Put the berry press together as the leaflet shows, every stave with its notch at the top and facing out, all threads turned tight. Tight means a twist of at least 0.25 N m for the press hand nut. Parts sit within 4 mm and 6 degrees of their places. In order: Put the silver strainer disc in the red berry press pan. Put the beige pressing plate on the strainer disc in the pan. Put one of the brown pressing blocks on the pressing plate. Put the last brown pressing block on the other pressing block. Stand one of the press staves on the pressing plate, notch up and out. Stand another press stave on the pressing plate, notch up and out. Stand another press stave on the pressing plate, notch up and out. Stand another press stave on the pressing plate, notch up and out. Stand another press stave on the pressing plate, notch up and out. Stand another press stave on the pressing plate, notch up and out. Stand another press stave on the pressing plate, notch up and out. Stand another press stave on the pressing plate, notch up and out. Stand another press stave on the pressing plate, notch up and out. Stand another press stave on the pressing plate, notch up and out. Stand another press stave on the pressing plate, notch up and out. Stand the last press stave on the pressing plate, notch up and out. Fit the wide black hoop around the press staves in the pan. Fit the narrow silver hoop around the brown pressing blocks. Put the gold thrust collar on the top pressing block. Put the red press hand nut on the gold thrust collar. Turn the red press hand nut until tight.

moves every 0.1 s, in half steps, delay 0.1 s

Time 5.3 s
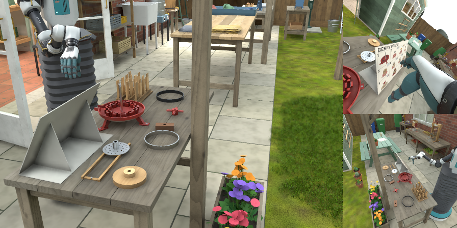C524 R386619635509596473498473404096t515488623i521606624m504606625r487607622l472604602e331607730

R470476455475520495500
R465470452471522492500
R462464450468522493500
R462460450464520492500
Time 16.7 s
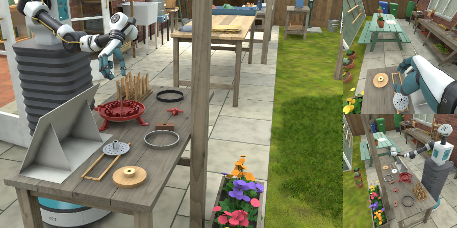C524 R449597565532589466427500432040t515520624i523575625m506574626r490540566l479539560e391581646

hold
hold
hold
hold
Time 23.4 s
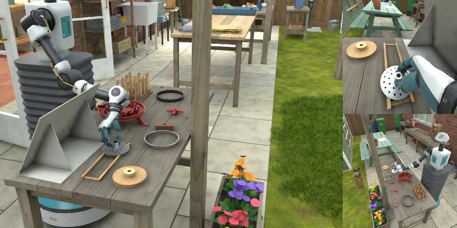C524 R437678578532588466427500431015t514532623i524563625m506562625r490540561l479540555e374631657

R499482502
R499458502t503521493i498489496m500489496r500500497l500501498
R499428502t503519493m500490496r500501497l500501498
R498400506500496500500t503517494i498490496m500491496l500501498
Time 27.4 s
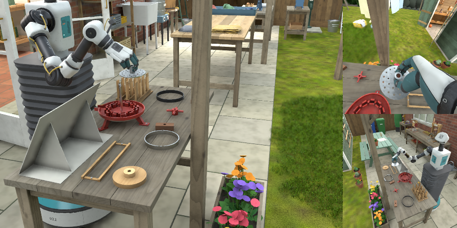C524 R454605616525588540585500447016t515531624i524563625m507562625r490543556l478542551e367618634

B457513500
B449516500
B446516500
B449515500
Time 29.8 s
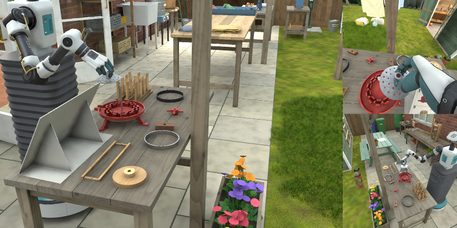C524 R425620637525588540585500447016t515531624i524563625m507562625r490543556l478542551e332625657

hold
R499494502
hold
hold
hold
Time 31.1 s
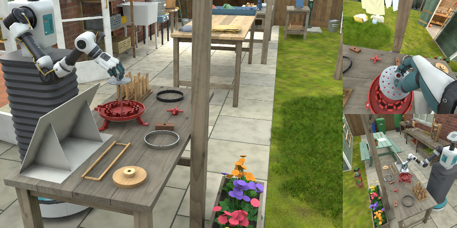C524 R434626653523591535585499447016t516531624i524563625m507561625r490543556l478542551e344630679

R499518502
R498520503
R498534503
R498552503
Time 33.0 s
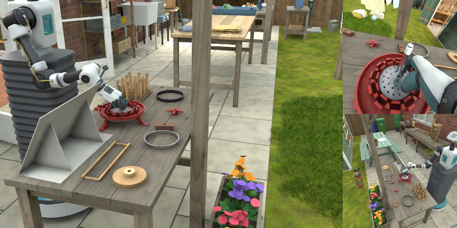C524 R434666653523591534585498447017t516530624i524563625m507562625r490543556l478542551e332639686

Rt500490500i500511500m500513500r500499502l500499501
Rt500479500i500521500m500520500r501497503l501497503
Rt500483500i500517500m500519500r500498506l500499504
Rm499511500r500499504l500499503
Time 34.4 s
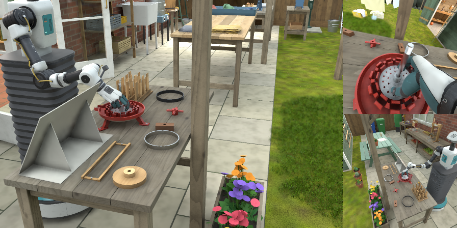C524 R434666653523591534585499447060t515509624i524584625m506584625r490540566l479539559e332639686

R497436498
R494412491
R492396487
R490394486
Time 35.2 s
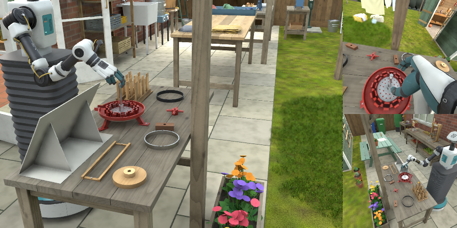C524 R430629647524591535585498447060t515509624i524584625m506584625r490540566l479539559e338631673

R446432441
R442440433498498503500
R440444432
R438446431499500502500
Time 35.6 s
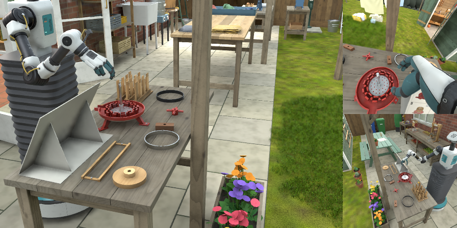C524 R419617633522592533585499448060t515509624i524584625m506584625r490540566l479539559e329623654

R439448434499500502500
R440448435498500503500
R448452442
R458462455499500502500
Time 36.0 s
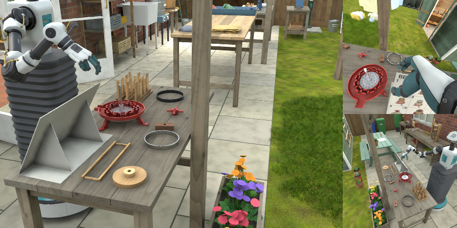C524 R407607619520593532585500447060t515509624i524584625m506584625r490540566l479539559e314610637

R475476473
R490486490
hold
R501496503
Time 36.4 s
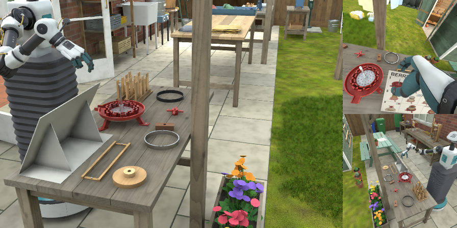C524 R403604615520593532585500448060t515509624i524584625m506584625r490540566l479539559e309605633

hold
hold
B499499501
B498497502
B497495504
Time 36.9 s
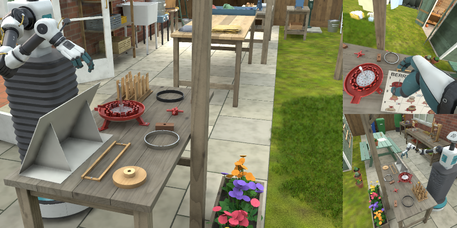C524 R404604615520593532585500448060t515509624i524584625m506584625r490540566l479539559e309605633

B496494505
B495492507
B494491508
B494489509
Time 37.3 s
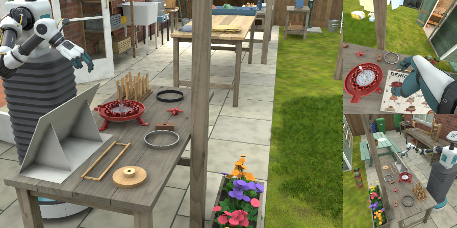C524 R403604614519593532586500449060t515509624i524584625m506584625r490540566l479539559e308605630

B493488510
B492486511
B490485512
B490483513
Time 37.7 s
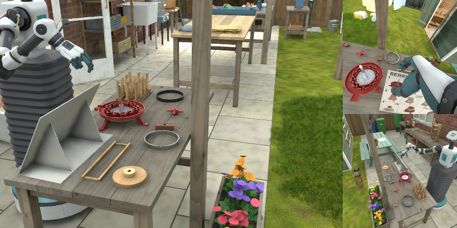C524 R403604613518593533588500452060t515509624i524584625m506584625r490540566l479539559e307605626

B489482515
B488480516
B487479517
B487477518
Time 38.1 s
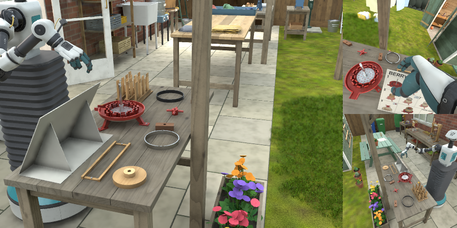C524 R402604611517593534590500456060t515509624i524584625m506584625r490540566l479539559e306605620

B486476519
B485475521
B484474522
B484473522
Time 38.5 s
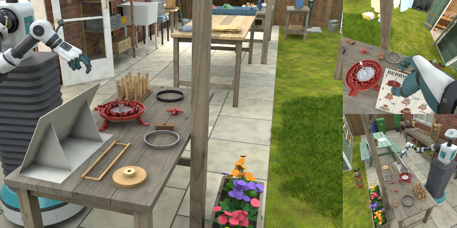C524 R401604609515593535592500461060t515509624i524584625m506584625r490540566l479539559e305605611

B483471523
B482470524
B481468526
B481467527
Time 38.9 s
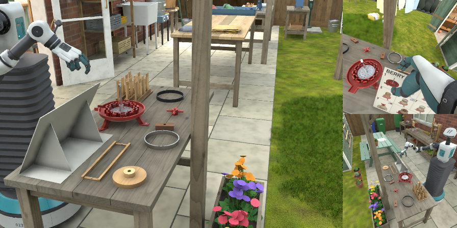C524 R400604606512593536595500468060t515509624i524584625m506584625r490540566l479539559e304605601

B480467527
B480466528
B480465528
B479464528
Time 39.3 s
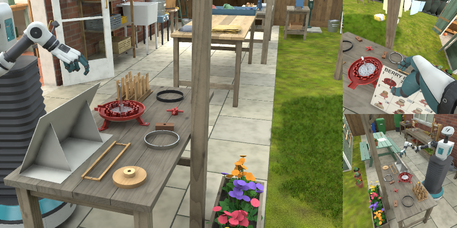C524 R399604602509593537597500476060t515509624i524584625m506584625r490540566l479539559e304605590

B478463529
B478462531
B477461532
B477461532
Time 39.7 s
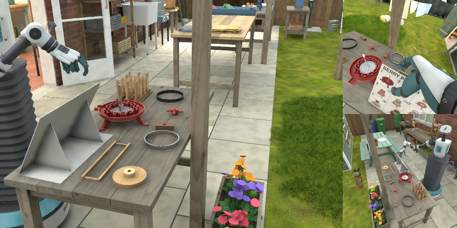C524 R399604599506593537599500483060t515509624i524584625m506584625r490540566l479539559e305605580

B477461532
B477459533
B476459533
B475458534
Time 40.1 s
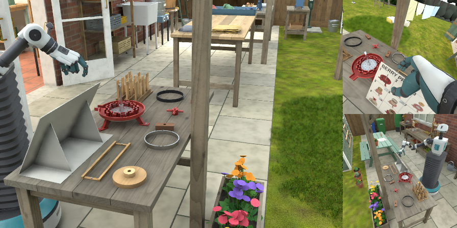C524 R399604594502593538600500494060t515509624i524584625m506584625r490540566l479539559e308605564

B475458534
B476458533
B476458534
B476458534
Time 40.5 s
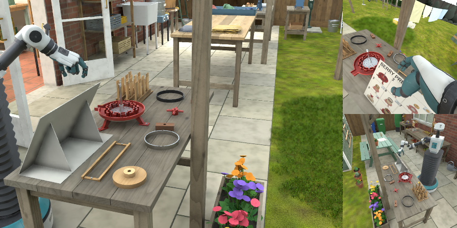C524 R399604589499593538600500504060t515509624i524584625m506584625r490540566l479539559e311605550

B475456535
B475456535
B475457535
B475457535
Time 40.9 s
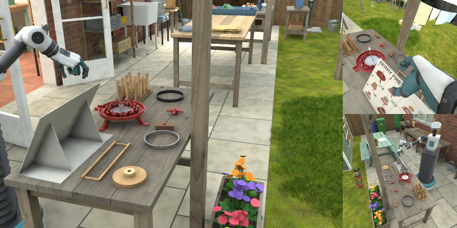C524 R400604585495593537599500515060t515509624i524584625m506584625r490540566l479539559e317605537

B475457535
B475457534
B475458534
B475458534
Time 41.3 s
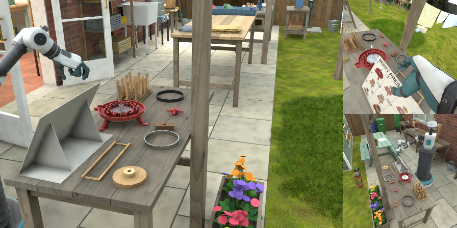C524 R401604581491593536597500525060t515509624i524584625m506584625r490540566l479539559e324605524

B476458534
B476458534
B476458534
B476460532
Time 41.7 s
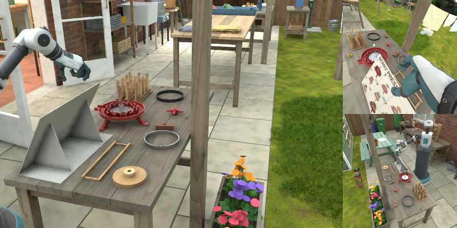C524 R403604577488593536594500533060t515509624i524584625m506584625r490540566l479539559e330605515

B477460532
B477460532
B477460532
B477462531
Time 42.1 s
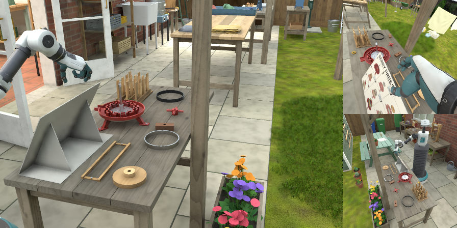C524 R405604573484593534590500543060t515509624i524584625m506584625r490540566l479539559e340605502

B478463530
B479463530
B479464529
B480465528
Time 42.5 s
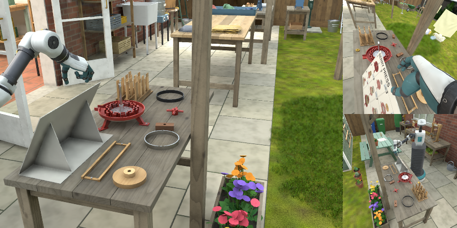C524 R407604570481593532586500551060t515509624i524584625m506584625r490540566l479539559e349605493

B480466527
B480467527
B481468526
B482469525
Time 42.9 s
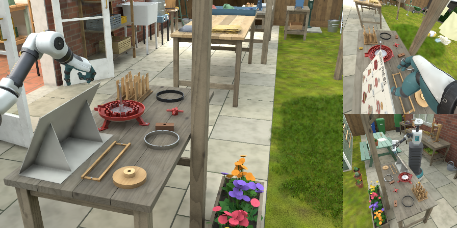C524 R409604567478593531582500557060t515509624i524584625m506584625r490540566l479539559e355605488

B483471524
B483471524
B484473522
B484474521
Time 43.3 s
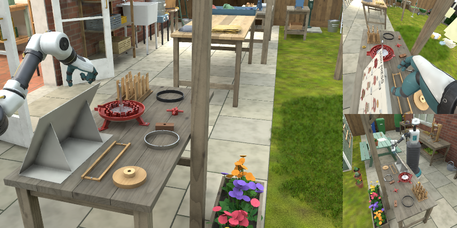C524 R412604565476593529577500564060t515509624i524584625m506584625r490540566l479539559e365605481

B485475520
B486477519
B487478518
B488479517
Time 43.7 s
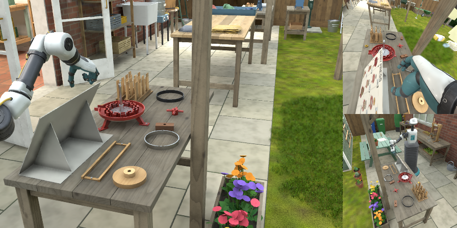C524 R414604563474593528573500568060t515509624i524584625m506584625r490540566l479539559e372605476

B488481516
B489482514
B490484513
B491485512
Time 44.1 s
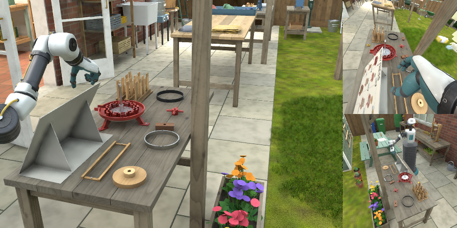C524 R415604561473593526570500572060t515509624i524584625m506584625r490540566l479539559e378605473

B492486511
B493487510
B494490509
B494492507
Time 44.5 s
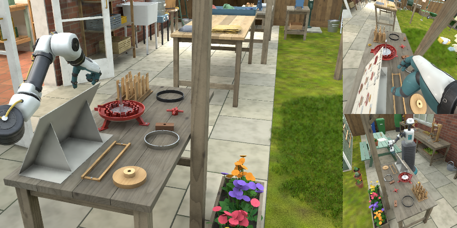C524 R417604561472593526567500574060t515509624i524584625m506584625r490540566l479539559e381605471

B495493506
B496494505
B498495504
B499497502
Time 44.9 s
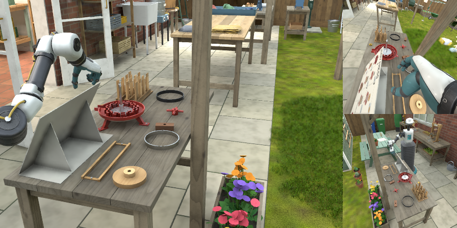C524 R417604560472593525566500575060t515509624i524584625m506584625r490540566l479539559e383605471

hold
hold
hold
hold
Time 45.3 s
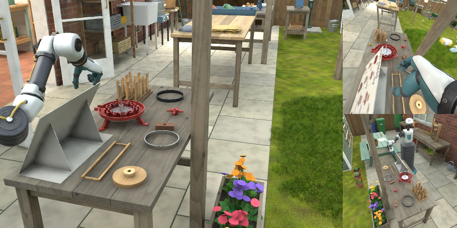C524 R417604560472593525566500575060t515509624i524584625m506584625r490540566l479539559e383605470

hold
hold
R508512488500502500500
R519532479500506500500
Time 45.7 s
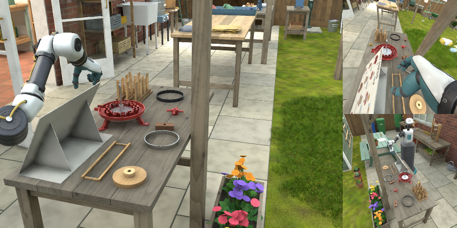C524 R417604560472593525566500575060t515509624i524584625m506584625r490540566l479539559e384605469

R535554466500510500500
R545568456500512500500
R550576452500514500500
R551578450500514500500
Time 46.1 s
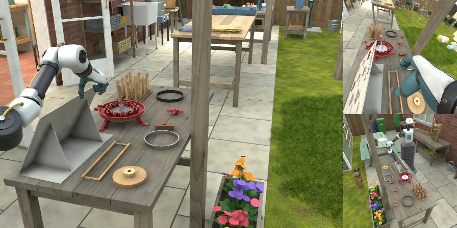C524 R426617553473593527571500570060t515509624i524584625m506584625r490540566l479539559e384599454

R552576453501514498500
R552576453501514498500
R550578452500514500500
R550580452500514500500
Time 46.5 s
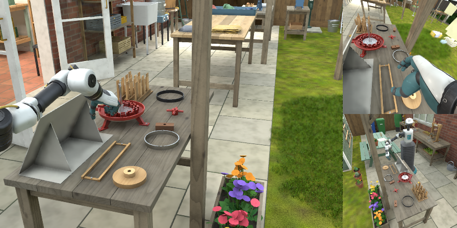C524 R437634543476592530578500563060t515509624i524584625m506584625r490540566l479539559e383596446

R552580453498512499500
R552578453498512499500
R549576453500514500500
R549578453500514500500
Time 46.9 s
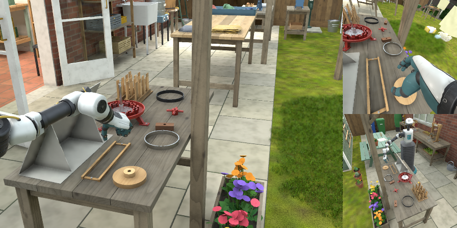C524 R449651533479592531583500555060t515509624i524584625m506584625r490540566l479539559e380604448

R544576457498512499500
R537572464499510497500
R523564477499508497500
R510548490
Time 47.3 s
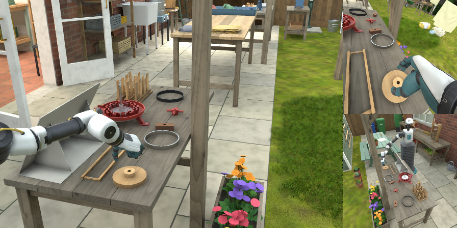C524 R458667524482592533588500548060t515509624i524584625m506584625r490540566l479539559e377611455

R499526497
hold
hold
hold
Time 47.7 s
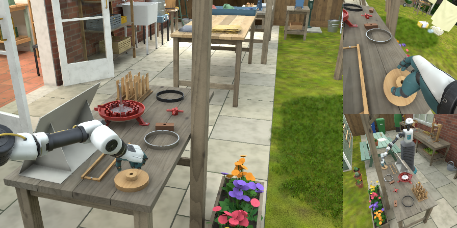C524 R459673524482593533588500548060t515509624i524584625m506584625r490540566l479539559e376613457

hold
R501510496
R503524492
R500532493
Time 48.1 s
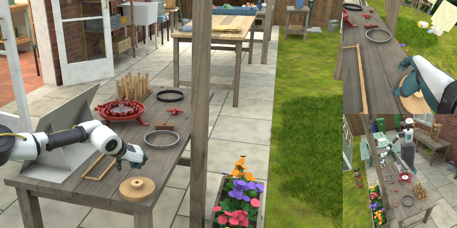C524 R460675523482593533588500547060t515509624i524584625m506584625r490540566l479539559e376614459

R498530496
R496516499
hold
hold
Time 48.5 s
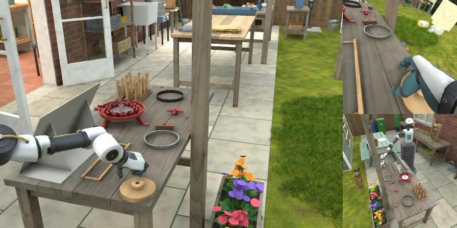C524 R460680523482593533588500547060t515509624i524584625m506584625r490540566l479539559e376616461

hold
hold
R498476499
R501458496
R507452476
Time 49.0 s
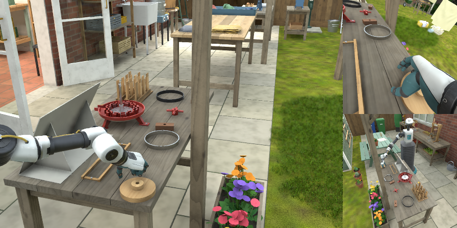C524 R460679523482593533588500547060t515509624i524584625m506584625r490540566l479539559e376615460

R517462454
R525478435
R530490428
R524496437
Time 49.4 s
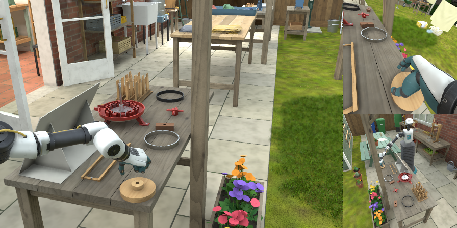C524 R465672512482593533588500547060t515509624i524584625m506584625r490540566l479539559e380608454

R517496454
R507494476499502502500
hold
R494494501500500500500
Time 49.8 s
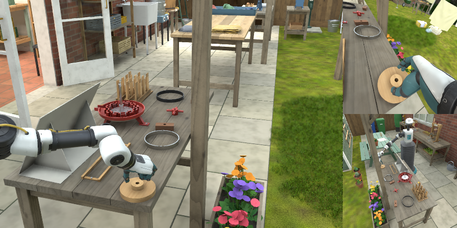C524 R469672504482593533588501547060t515509624i524584625m506584625r490540566l479539559e381605455

hold
hold
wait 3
R492496502
hold
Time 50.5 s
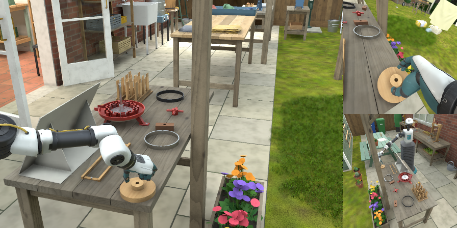C524 R469672504482593533588500547060t515509624i524584625m506584625r490540566l479539559e381605454

hold
hold
R496512499
R494528501
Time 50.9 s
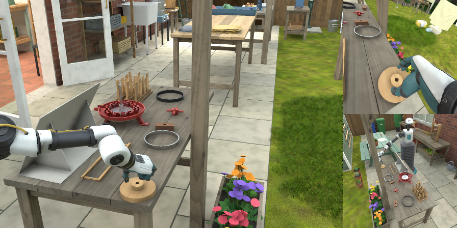C524 R468672504482593533588500547060t515509624i524584625m506584625r490540566l479539559e381605454

R493536503
R496528502
R494516501
hold
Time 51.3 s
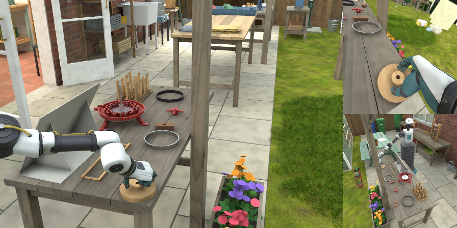C524 R469679505482592534588500547059t515509624i524584625m506583625r490540566l479539559e381608463

hold
Rt500507500i499494500m500495501
Rt500513500i499488500m500489501
Ri500488500m500488500
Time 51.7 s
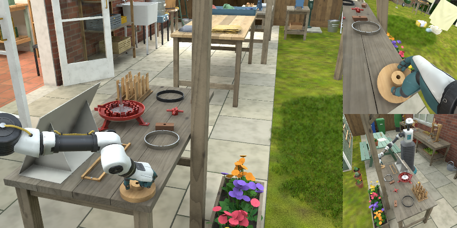C524 R469679505483593534588499547055t515512624i524581625m506583625r490540566l479539559e381608463

Rt500502500i500499500m500498500
Rt501512498i500498499m499497498r500500498l500500499
Rt502523494i499493498m499493497r500500497l501500497
Rt502529492i499488497m499489497
